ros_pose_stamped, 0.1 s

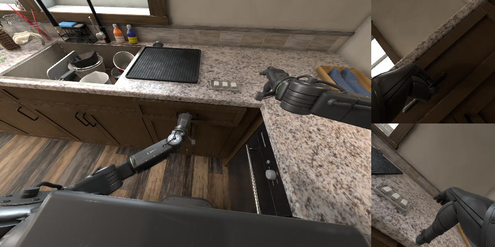R 551 -247 1037, 52 -3 -85, 85 -5 52, 81, tips 13 -10 103, 18 89 104, 3 90 105, -10 90 102, -23 88 86. L 561 26 782, 71 -14 -69, -68 14 -72, 0, tips 13 -40 102, 17 -44 105, 4 -38 102, -10 -36 100, -23 -43 91. Base. Head 6 54. Camera 126 6 1343, 58 6 -81, 10 -100 0
right_pose: {position: {x: 0.5514, y: -0.2474, z: 1.0371}, orientation: {x: 0.702, y: 0.659, z: 0.185, w: 0.196}}
right_gripper: {position: 0.0806}
right_thumb: {thumb_x: 0.0126, thumb_y: -0.0101, thumb_z: 0.1032}
right_index: {index_x: 0.0178, index_y: 0.0891, index_z: 0.1042}
right_middle: {middle_x: 0.0031, middle_y: 0.0896, middle_z: 0.1052}
right_ring: {ring_x: -0.0105, ring_y: 0.0902, ring_z: 0.1021}
right_little: {little_x: -0.0235, little_y: 0.0882, little_z: 0.0855}
left_pose: {position: {x: 0.5609, y: 0.0264, z: 0.7819}, orientation: {x: -0.582, y: 0.713, z: -0.303, w: 0.248}}
left_gripper: {position: 0.0000}
left_thumb: {thumb_x: 0.0132, thumb_y: -0.0395, thumb_z: 0.1019}
left_index: {index_x: 0.0175, index_y: -0.0436, index_z: 0.1051}
left_middle: {middle_x: 0.0036, middle_y: -0.0380, middle_z: 0.1017}
left_ring: {ring_x: -0.0096, ring_y: -0.0355, ring_z: 0.1003}
left_little: {little_x: -0.0228, little_y: -0.0425, little_z: 0.0910}
base: {forward: 0.0000, left: 0.0000, turn_left: 0.000}
head: {pan: 0.100, tilt: 0.948}

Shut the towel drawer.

right_pose: {position: {x: 0.5512, y: -0.2473, z: 1.0372}, orientation: {x: 0.702, y: 0.659, z: 0.185, w: 0.196}}
right_thumb: {thumb_x: 0.0128, thumb_y: -0.0101, thumb_z: 0.1037}
right_index: {index_x: 0.0177, index_y: 0.0893, index_z: 0.1042}
right_middle: {middle_x: 0.0029, middle_y: 0.0900, middle_z: 0.1052}
right_ring: {ring_x: -0.0104, ring_y: 0.0897, ring_z: 0.1021}
right_little: {little_x: -0.0231, little_y: 0.0879, little_z: 0.0854}
left_pose: {position: {x: 0.5661, y: 0.0276, z: 0.7862}, orientation: {x: -0.582, y: 0.713, z: -0.303, w: 0.246}}
left_thumb: {thumb_x: 0.0188, thumb_y: -0.0671, thumb_z: 0.0841}
left_index: {index_x: 0.0162, index_y: -0.0251, index_z: 0.0952}
left_middle: {middle_x: 0.0035, middle_y: -0.0369, middle_z: 0.1007}
left_ring: {ring_x: -0.0095, ring_y: -0.0354, ring_z: 0.1002}
left_little: {little_x: -0.0222, little_y: -0.0425, little_z: 0.0913}
base: {forward: 0.0000, left: -0.0001, turn_left: 0.000}
